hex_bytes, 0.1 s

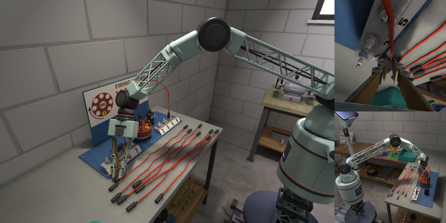R -214 628 582, -8 82 -56, 99 0 -15, 15. Base. Camera 661, 1 47 88, 100 -2 0

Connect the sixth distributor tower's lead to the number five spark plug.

7CF7FD7BD800800800FFF800800800
